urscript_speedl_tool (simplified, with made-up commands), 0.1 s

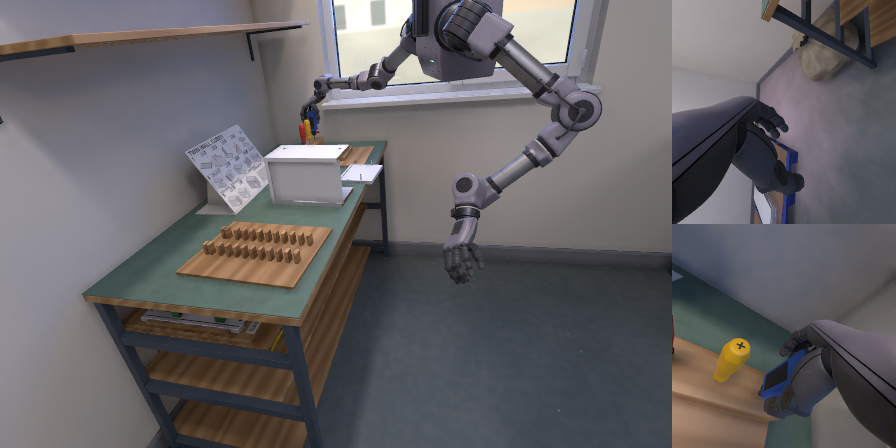R -182 432 2015, -3 100 1, -90 -3 43, 65, tips 15 7 124, 24 86 125, 5 87 125, -14 87 121, -37 88 109. L 286 601 792, 34 83 -45, 85 -6 53, 65, tips 15 -6 124, 24 -87 125, 5 -87 125, -14 -86 122, -36 -87 109. Base. Camera 1417, -5 47 88, 99 11 0

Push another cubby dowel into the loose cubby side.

right: speedl(in_tool([-0.003, 0.012, -0.150, 0.00, 0.00, 0.00]), a=5)
right: rq_move(83)
right: set_thumb([0.000, 0.000, 0.000])
right: set_index([0.000, 0.000, 0.000])
right: set_middle([0.000, 0.000, 0.000])
right: set_ring([0.000, 0.000, 0.000])
right: set_little([0.000, 0.000, 0.000])
left: speedl(in_tool([0.000, 0.000, 0.000, 0.00, 0.00, 0.00]), a=5)
left: rq_move(82)
left: set_thumb([0.000, 0.000, 0.000])
left: set_index([0.000, 0.000, 0.000])
left: set_middle([0.000, 0.000, 0.000])
left: set_ring([0.000, 0.000, 0.000])
left: set_little([0.000, 0.000, 0.000])
set_base([0.000, 0.000, 0.00])
